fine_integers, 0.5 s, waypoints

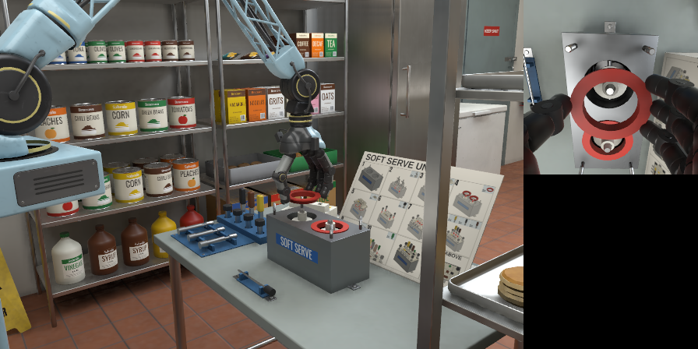R 706 -142 195, 1 0 -100, 98 -22 1, 88, tips 0 -56 176, 30 46 178, 0 55 178, -30 48 178. Base. Camera -203 -892 527, 69 68 -23, 70 -72 -3
70643,-14231,19494,24450,19565,108,8793,0,-5576,17593,3034,4551,17752,0,5547,17799,-3034,4775,17816,0,0,0

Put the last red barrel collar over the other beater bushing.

70627,-14074,18704,24421,19634,167,7397,0,-4344,17510,3034,4260,17712,0,4141,17713,-3034,4451,17806,63,0,4
